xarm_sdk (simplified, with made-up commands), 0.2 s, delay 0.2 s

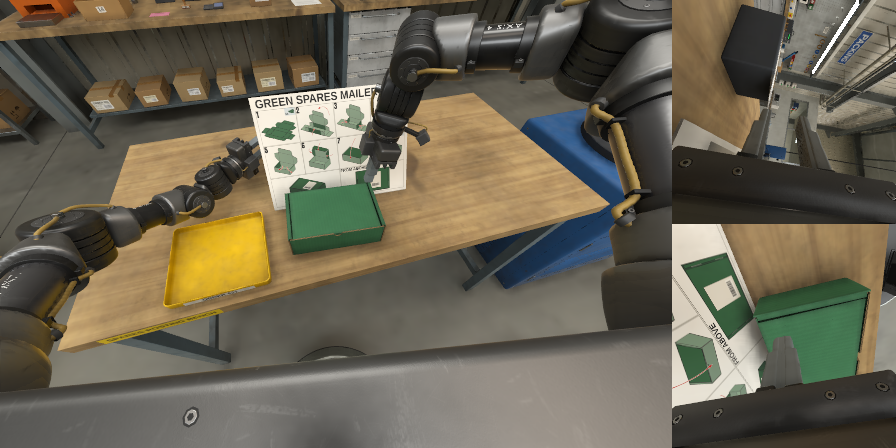R 560 -131 135, -2 17 -99, -100 -10 0, 0. L 781 162 98, 80 -60 0, 0 0 100, 30. Base. Head -5 55. Camera 123 -6 563, 57 -5 -82, -9 -100 0
right.set_servo_cartesian([560.5, -131.1, 134.9, 179.9, 9.8, -84.5])
right.set_gripper_position(0)
left.set_servo_cartesian([781.2, 161.6, 98.3, 89.8, 0.0, 53.4])
left.set_gripper_position(234)
base.move(0.0, 0.0, 0.0)
head.move(-5.1, 55.0)

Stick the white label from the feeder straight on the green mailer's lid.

right.set_servo_cartesian([560.0, -130.9, 135.2, 179.9, 9.8, -84.5])
left.set_servo_cartesian([816.2, 136.0, 75.5, 89.8, 0.0, 53.9])
left.set_gripper_position(203)
base.move(-0.1, 0.0, 0.0)
head.move(-5.0, 55.0)
